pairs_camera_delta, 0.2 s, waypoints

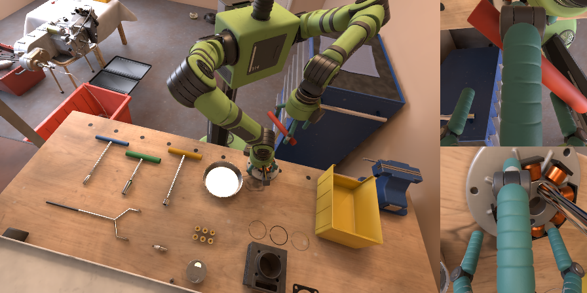R 159 78 834, 13 41 90, 80 -58 15, 88. L 225 -56 699, -8 56 83, -98 10 -17, 102. Camera 760, 8 -55 -83

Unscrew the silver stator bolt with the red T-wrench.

R: position x=-2 y=+4 z=+0 rotation rx=-0.8 ry=+5.9 rz=+8.0 grip=-28 | L: position x=-2 y=+3 z=+8 rotation rx=+1.5 ry=-6.6 rz=-9.9
